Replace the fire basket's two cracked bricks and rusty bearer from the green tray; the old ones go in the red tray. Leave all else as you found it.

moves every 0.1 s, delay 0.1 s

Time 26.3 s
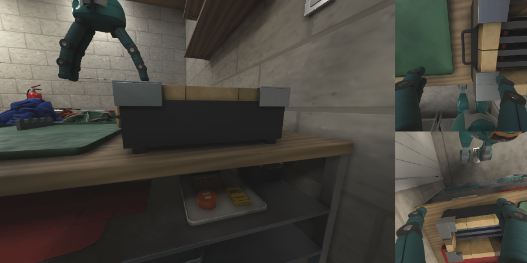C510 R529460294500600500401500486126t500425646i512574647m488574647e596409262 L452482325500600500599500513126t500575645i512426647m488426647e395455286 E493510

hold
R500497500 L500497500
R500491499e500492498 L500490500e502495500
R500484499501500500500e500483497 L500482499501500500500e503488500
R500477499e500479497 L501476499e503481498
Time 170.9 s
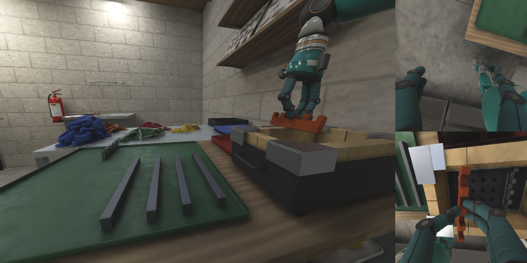C512 R563506337487599498597513523003t500492643i512511646m488513647e622448285 L396477232500600500590500543126t500575645i512426647m488426647e381445163 E474512

R517498491499504500500 B501500518
R518498491500504500500t500526484m500468481 B501500520
R518499491500504499500 B500500520
R520499490500504499500 B500500521
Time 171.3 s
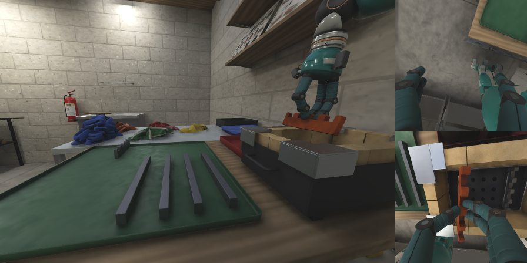C512 R570506334487599498598513517003t500492643i512511646m488513647e626446278 L396477232500600500590500543126t500575645i512426647m488426647e381445163 E474512

R521498489500504500500 B501500522
R520498489500504500500 B501500523
R520499489500505500500 B501500523
R520499488500505500500 B501501523
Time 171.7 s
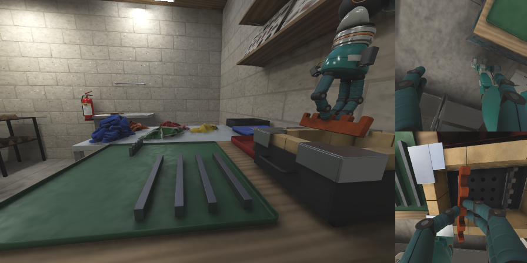C512 R579506330487599499599513511003t500492643i512511646m488513647e629445269 L396477232500600500590500543126t500575645i512426647m488426647e380445163 E474512

R519498487500504500500e506500478 B501501523
R518498487500504500500e505501479 B500500522
R518498488500504500500e504500479 B500500521
R518499488500504500500 B501500520
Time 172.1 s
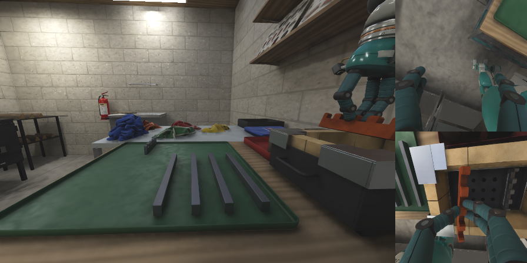C512 R588506324487599500599513504003t500492643i512511646m488513647e632444259 L396477232500600500590500543126t500575645i512426647m488426647e381445163 E474512

R516499489500504500500 B501500519
R514499489499504500500t500526485m500467480 B500500518
R513498490500503500500 B500500516
R512498491500502500500 B501500514
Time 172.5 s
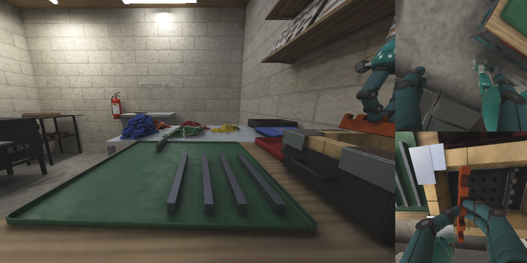C512 R595506319487599500599513497003t500492643i512511646m488513647e633444250 L396477232500600500590500543126t500575645i512426647m488426647e381445163 E474512

R510499492500502500500 B501500513
R508499494500502499500 B500500511
R506498495500502499500 B500500508
R504498496 B500500505
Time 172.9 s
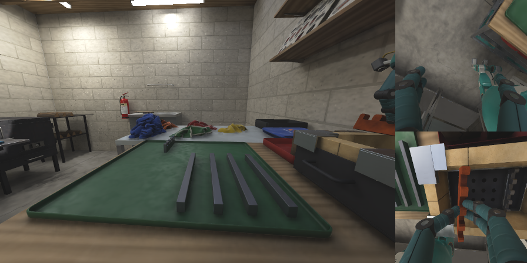C512 R599506316487599501599513494003t500491644i512511646m488512647e633443245 L396477232500600500590500543126t500575645i512426647m488426647e381445163 E474512

R502499498 B500500503
R501499499
hold
hold
